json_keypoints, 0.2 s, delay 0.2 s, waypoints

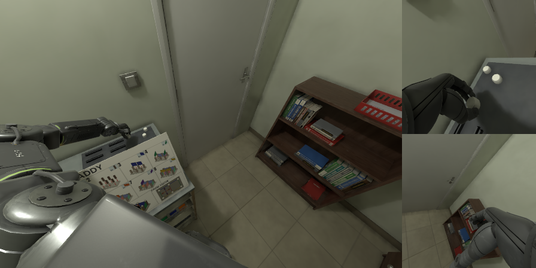R 526 -264 567, 0 0 -100, 100 0 0, 81, tips 13 -10 103, 18 89 104, 3 90 105, -11 90 102, -24 88 86. L 433 637 72, 0 1 -100, -86 -52 0, 18, tips 12 -23 104, 20 -53 106, 5 -54 105, -9 -35 48, -18 -34 43. Base. Head 23 49. Camera 126 32 679, 61 26 -75, 39 -92 0
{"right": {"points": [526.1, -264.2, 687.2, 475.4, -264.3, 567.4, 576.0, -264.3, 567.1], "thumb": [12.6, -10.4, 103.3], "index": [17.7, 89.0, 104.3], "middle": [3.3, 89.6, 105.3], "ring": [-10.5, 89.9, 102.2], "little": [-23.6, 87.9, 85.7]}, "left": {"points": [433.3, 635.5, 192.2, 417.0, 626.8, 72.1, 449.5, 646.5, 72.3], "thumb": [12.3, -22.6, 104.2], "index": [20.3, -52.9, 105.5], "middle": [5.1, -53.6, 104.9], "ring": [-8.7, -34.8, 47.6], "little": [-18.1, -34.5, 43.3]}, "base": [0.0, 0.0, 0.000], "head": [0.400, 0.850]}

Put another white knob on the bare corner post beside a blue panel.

{"right": {"points": [525.9, -263.9, 687.2, 475.5, -263.9, 567.3, 576.1, -263.9, 567.2]}, "left": {"points": [331.0, 656.7, 233.3, 319.7, 652.7, 113.4, 341.4, 662.3, 113.3], "thumb": [14.3, -39.8, 99.3], "index": [18.3, -42.8, 102.5], "middle": [4.6, -46.2, 102.0], "ring": [-8.9, -34.9, 47.4], "little": [-17.8, -34.8, 42.9]}, "base": [0.2, -0.1, 0.000]}
